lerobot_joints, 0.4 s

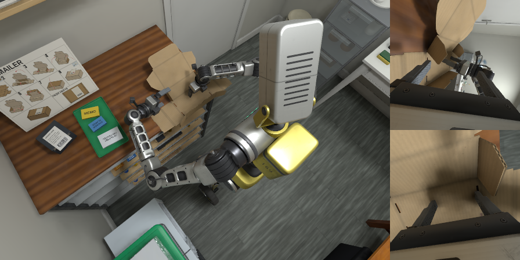R joints 52 20 -69 93 46 -92 65, 459 -59 876, 18 0 -98, -3 -100 0, 90. L joints 30 40 -26 86 109 -70 11, 486 141 987, 13 -92 -38, -8 -39 92, 110. Torso joints 474. Base. Camera 27 400 1921, 23 -26 -94, -66 -75 5
{"right_j1.pos": 52.2, "right_j2.pos": 20.4, "right_j3.pos": -68.8, "right_j4.pos": 92.9, "right_j5.pos": 45.6, "right_j6.pos": -92.3, "right_j7.pos": 64.7, "right_grip.pos": 82, "left_j1.pos": 30.0, "left_j2.pos": 39.6, "left_j3.pos": -26.4, "left_j4.pos": 86.3, "left_j5.pos": 109.0, "left_j6.pos": -70.3, "left_j7.pos": 11.4, "left_grip.pos": 100, "t1.pos": 474.1, "forward.pos": 0.0, "left.pos": 0.0, "turn_left.pos": 0.0}

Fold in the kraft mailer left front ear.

{"right_j1.pos": 51.5, "right_j2.pos": 20.4, "right_j3.pos": -69.2, "right_j4.pos": 91.9, "right_j5.pos": 45.2, "right_j6.pos": -91.0, "right_j7.pos": 64.2, "right_grip.pos": 82, "left_j1.pos": 27.2, "left_j2.pos": 56.0, "left_j3.pos": -29.8, "left_j4.pos": 112.9, "left_j5.pos": 89.7, "left_j6.pos": -60.2, "left_j7.pos": 53.1, "left_grip.pos": 44, "t1.pos": 473.4, "forward.pos": 0.0, "left.pos": 0.0, "turn_left.pos": 0.0}
